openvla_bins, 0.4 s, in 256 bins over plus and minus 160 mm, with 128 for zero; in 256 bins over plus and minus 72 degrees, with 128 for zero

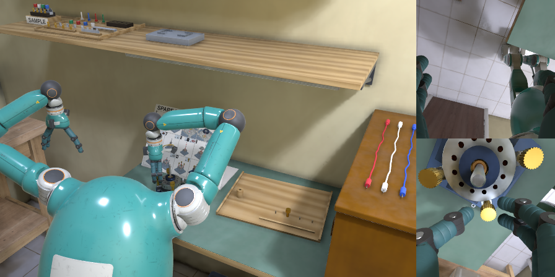R -198 150 1519, 2 90 43, 12 42 -90, 27, tips 0 -23 145, 12 22 146, -12 22 146. L -563 34 1497, 0 89 46, 98 10 -20, 126, tips 0 75 145, 12 -74 147, -12 -74 147. Camera 1815, 0 -89 -46

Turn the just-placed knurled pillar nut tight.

127 129 127 127 66 95 40 128 131 128 128 125 128 128 125 128 128 128 128 128 128 128 255 128 128 128 128 128 128 128 128 128
